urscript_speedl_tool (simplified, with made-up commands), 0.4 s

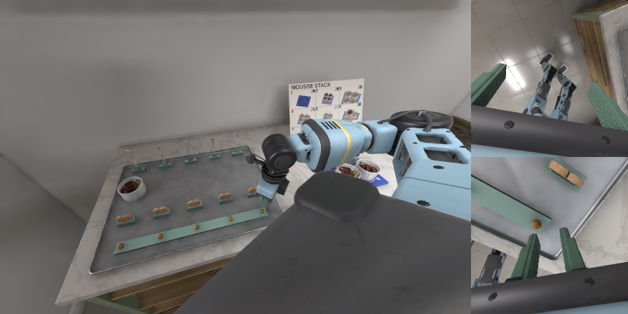R 106 471 311, 1 100 0, 53 -1 85, 28. L -395 203 -126, 0 100 -1, 36 1 93, 110. Base. Head -39 42. Camera 538, 0 67 74, 100 0 0

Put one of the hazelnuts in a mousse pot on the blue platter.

right: speedl(in_tool([0.013, -0.034, 0.038, 0.01, 0.01, -0.09]), a=5)
right: rq_move(191)
left: speedl(in_tool([0.000, 0.000, 0.000, 0.00, 0.00, 0.00]), a=5)
left: rq_move(0)
set_base([0.000, 0.000, 0.000])
set_head([0.00, 0.00])
